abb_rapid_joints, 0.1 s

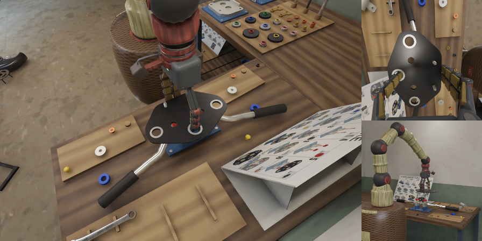R joints 9 -6 46 91 -1 49 -101, 522 -83 1030, 0 -1 -100, -100 -3 0, 108. Torso joints 252. Camera 807 -197 1422, -54 20 -82, 43 90 -7
MoveAbsJ [9.5,-6.0,46.0,90.9,-0.7,48.5,-100.9], vmax, fine, tool0;
g_MoveTo 107.6;
Set_torso [251.7];

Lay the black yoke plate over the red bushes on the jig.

MoveAbsJ [7.8,-11.9,47.2,97.4,-0.2,47.2,-99.8], vmax, fine, tool0;
g_MoveTo 98.6;
